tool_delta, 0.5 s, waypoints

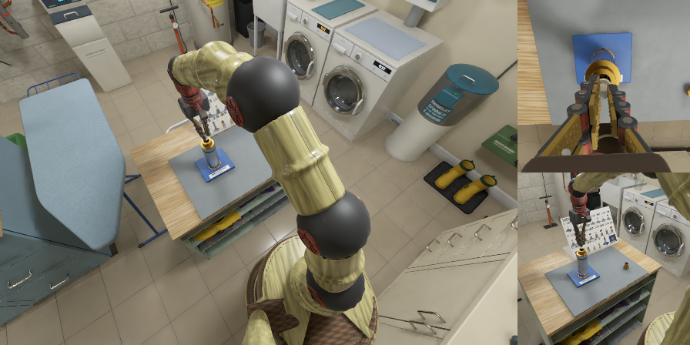R -221 661 563, -1 100 1, 82 0 57, 9. Camera 1732, 0 87 49, 100 0 0

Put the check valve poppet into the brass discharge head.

R500500508500500500491
